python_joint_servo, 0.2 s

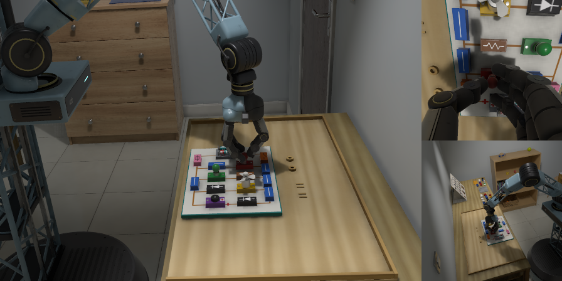R joints -19 48 -43 110 50 42 130, 664 -147 78, 0 0 -100, -100 7 0, 14, tips 0 -18 176, 30 8 177, 0 19 179, -30 9 177. Torso joints 487. Base. Camera 578 -1379 708, -1 90 -43, 100 -2 -6
arm.servo_j([-0.328, 0.838, -0.749, 1.923, 0.864, 0.736, 2.270])
arm.gripper.move(0.014)
arm.move_thumb(0.000, -0.018, 0.176)
arm.move_index(0.030, 0.008, 0.177)
arm.move_middle(0.000, 0.019, 0.179)
arm.move_ring(-0.030, 0.009, 0.177)
torso.move(0.487)
base.move(0.000, 0.000, 0.000)

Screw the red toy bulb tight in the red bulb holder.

arm.servo_j([-0.329, 0.838, -0.751, 1.922, 0.861, 0.739, 2.274])
arm.gripper.move(0.000)
arm.move_thumb(0.000, -0.016, 0.176)
arm.move_middle(0.000, 0.016, 0.178)
